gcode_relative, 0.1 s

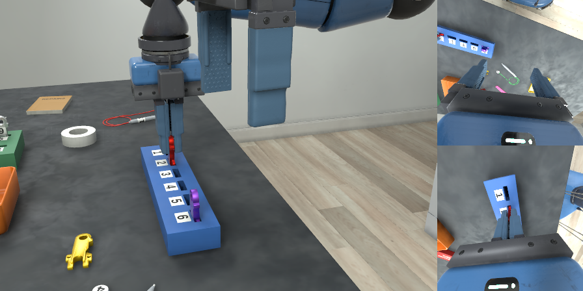R 499 -333 60, 0 0 -100, -99 12 0, 7. L 505 -77 201, 0 0 -100, 0 100 0, 94. Camera 664 277 310, -34 -86 -38, -93 37 -1

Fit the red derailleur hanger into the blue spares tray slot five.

T1 G91 G1 X0.2 Y1.0 Z9.5 A0.0 B0.0 C0.0 S0.0
